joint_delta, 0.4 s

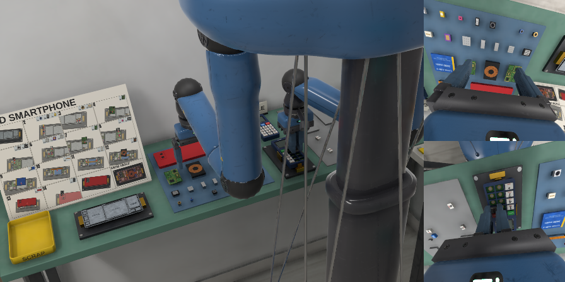R joints -31 -8 112 0 -104 30, 340 -62 47, 0 0 -100, -1 100 0, 13. L joints 5 -8 119 0 -111 -5, 373 239 82, 0 0 -100, 0 100 0, 94. Torso joints 731. Base. Camera -842 538 1006, 79 -23 -57, -34 -94 -9

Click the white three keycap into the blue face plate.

R500499499500501500515 L500500500500499500500 B500500500
